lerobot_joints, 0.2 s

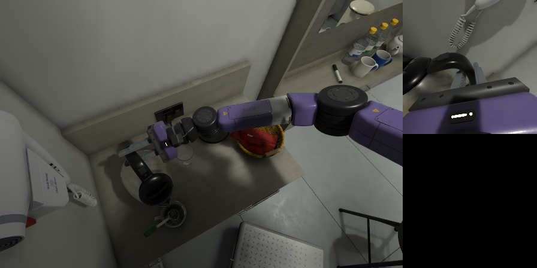R joints -39 66 -96 68 -20 17 -142, 316 766 242, -60 76 -22, 43 55 72, 23. Torso joints 497. Camera 170 497 806, 46 13 -88, 31 -95 2
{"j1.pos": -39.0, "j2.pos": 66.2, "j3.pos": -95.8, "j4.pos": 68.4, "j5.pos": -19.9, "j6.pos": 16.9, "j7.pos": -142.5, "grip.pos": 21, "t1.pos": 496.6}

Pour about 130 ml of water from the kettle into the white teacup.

{"j1.pos": -38.9, "j2.pos": 66.8, "j3.pos": -96.3, "j4.pos": 68.5, "j5.pos": -19.5, "j6.pos": 16.9, "j7.pos": -141.5, "grip.pos": 0, "t1.pos": 497.0}
